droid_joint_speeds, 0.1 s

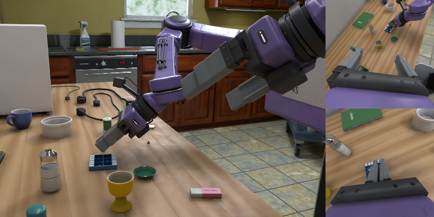R joints 105 39 61 111 17 85 79, 598 -180 46, 72 -22 -66, -29 -96 0, 8. L joints 153 69 41 122 116 46 -55, 497 161 241, 43 -65 -62, -90 -31 -31, 94. Torso joints 685. Camera 722 527 335, -36 -90 -27, -93 36 2

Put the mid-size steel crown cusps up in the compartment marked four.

[0.01, 0.04, 0.00, 0.03, 0.02, -0.03, -0.04, 0.92, 0.00, -0.01, 0.00, 0.00, 0.00, 0.00, 0.01, 0.00, 0.000]
